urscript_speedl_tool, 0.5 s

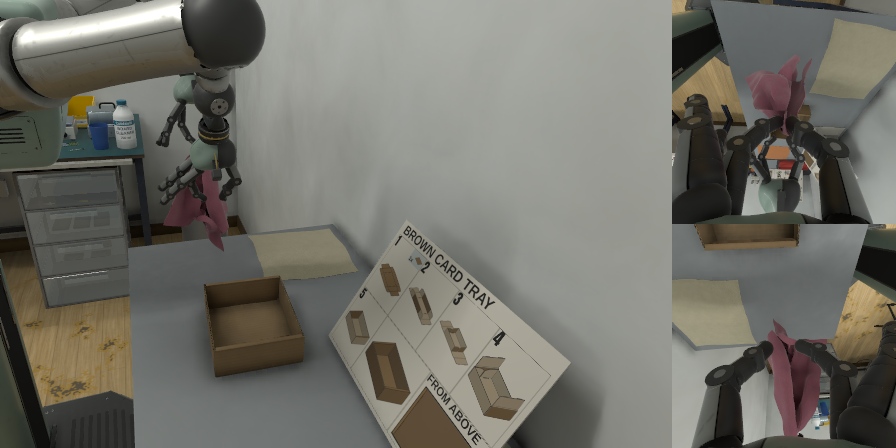R -238 425 942, -11 96 25, -93 -1 -36, 24, tips 0 -22 145, 23 102 129, 0 20 146, -23 102 130. L -304 352 1096, 13 95 -29, 93 -2 37, 0, tips 0 10 146, 23 -89 140, 0 -8 148, -23 -78 145. Base. Camera 670, 3 45 89, 100 -8 0

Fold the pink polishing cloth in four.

speedl(in_tool([0.022, 0.000, 0.071, -0.03, -0.54, -0.02]), a=5) # right
rq_move(206) # right
set_thumb([0.000, 0.000, 0.000]) # right
set_index([0.000, 0.000, 0.000]) # right
set_middle([0.000, 0.000, 0.000]) # right
set_ring([0.000, 0.000, 0.000]) # right
speedl(in_tool([-0.019, 0.001, -0.073, 0.00, 0.15, 0.00]), a=5) # left
rq_move(254) # left
set_thumb([0.000, 0.000, 0.000]) # left
set_index([0.000, 0.000, 0.000]) # left
set_middle([0.000, 0.000, 0.000]) # left
set_ring([0.000, 0.000, 0.000]) # left
set_base([0.000, 0.000, 0.000])
